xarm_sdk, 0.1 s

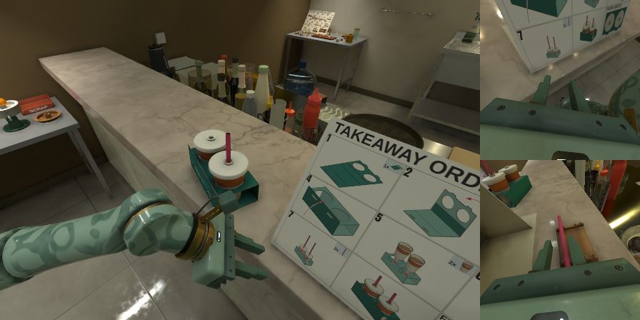R 438 -403 55, 65 62 -43, 70 -72 1, 31. L 321 -33 64, 4 -77 -64, -100 -4 -1, 36. Base. Head 0 40. Camera 123 0 469, 77 0 -64, 0 -100 0
right.set_servo_cartesian([437.8, -403.3, 55.0, 179.1, -64.4, 44.8])
right.set_gripper_position(237)
left.set_servo_cartesian([320.6, -33.0, 63.5, -179.3, -50.4, -88.2])
left.set_gripper_position(276)
base.move(0.0, 0.0, 0.0)
head.move(0.1, 39.9)

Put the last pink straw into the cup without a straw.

right.set_servo_cartesian([438.0, -403.4, 54.6, 179.1, -64.4, 44.8])
right.set_gripper_position(34)
base.move(0.1, 0.0, 0.0)
